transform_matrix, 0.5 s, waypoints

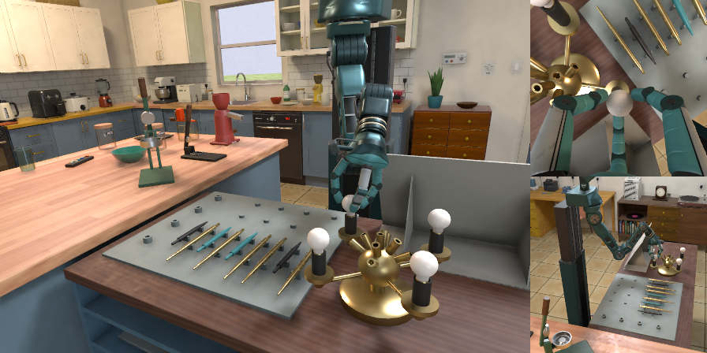R 486 139 171, 16 -20 -97, -92 -39 -7, 40, tips 0 -27 153, 26 15 153, -24 14 153. Base. Camera 1201 335 481, -82 -48 -31, -49 87 -6
matrix: 0.362 -0.919 0.155 0.486 -0.899 -0.388 -0.203 0.139 0.247 -0.066 -0.967 0.171; gripper: 0.040; thumb: 0.000 -0.027 0.153; index: 0.026 0.015 0.153; middle: -0.024 0.014 0.153
base: 0.000 0.000 0.000

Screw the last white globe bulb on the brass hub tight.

matrix: 0.742 -0.629 0.232 0.486 -0.623 -0.775 -0.108 0.136 0.248 -0.065 -0.967 0.171; gripper: 0.054; thumb: 0.000 -0.035 0.153; index: 0.030 0.018 0.152; middle: -0.030 0.017 0.153
base: -0.001 0.000 0.000
